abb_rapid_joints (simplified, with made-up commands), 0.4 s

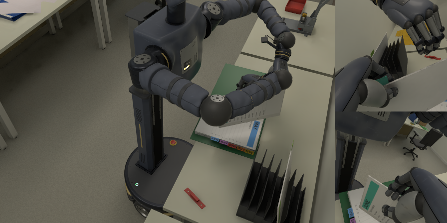R joints 99 15 -100 91 -36 79 104, 358 33 1080, -20 -8 -98, -82 56 12, 17, tips 15 31 125, 21 63 125, 4 63 125, -12 63 122, -28 65 109. L joints 64 74 -70 121 116 -44 -16, 414 162 1050, -19 -40 -90, -60 77 -22, 0, tips 16 -44 123, 21 -57 126, 4 -55 125, -12 -52 121, -27 -52 109. Torso joints 747. Base. Camera 650 -904 1990, -39 56 -73, 82 58 0
T_ROB_R: MoveAbsJ [99.0,14.6,-100.0,91.0,-36.0,79.1,104.3], v10, fine, tool0;
T_ROB_R: g_MoveTo 16.7;
T_ROB_R: Set_thumb [14.7,31.0,124.7];
T_ROB_R: Set_index [20.9,62.7,125.3];
T_ROB_R: Set_middle [3.9,62.7,125.4];
T_ROB_R: Set_ring [-12.1,63.4,121.8];
T_ROB_R: Set_little [-27.8,65.0,108.9];
T_ROB_L: MoveAbsJ [63.6,74.1,-70.0,121.3,115.5,-43.9,-16.1], v10, fine, tool0;
T_ROB_L: g_MoveTo 0.0;
T_ROB_L: Set_thumb [16.1,-43.7,122.9];
T_ROB_L: Set_index [21.1,-57.2,126.2];
T_ROB_L: Set_middle [3.9,-55.2,124.7];
T_ROB_L: Set_ring [-12.1,-52.3,120.5];
T_ROB_L: Set_little [-26.9,-51.5,108.7];
Set_torso [747.3];
Set_base [0.0,0.0,0.0];

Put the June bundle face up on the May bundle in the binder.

T_ROB_R: MoveAbsJ [99.7,5.8,-98.5,82.1,-31.9,77.7,111.4], v200, fine, tool0;
T_ROB_R: g_MoveTo 16.8;
T_ROB_R: Set_thumb [14.8,30.8,124.7];
T_ROB_R: Set_index [20.9,62.5,125.3];
T_ROB_R: Set_middle [3.9,62.3,125.3];
T_ROB_L: MoveAbsJ [63.6,74.2,-69.9,121.3,115.7,-44.1,-16.0], v10, fine, tool0;
T_ROB_L: Set_thumb [15.2,-71.7,107.9];
T_ROB_L: Set_index [19.8,-32.8,114.6];
T_ROB_L: Set_middle [4.4,-49.4,121.9];
T_ROB_L: Set_ring [-11.1,-47.3,118.5];
T_ROB_L: Set_little [-26.8,-51.3,108.6];
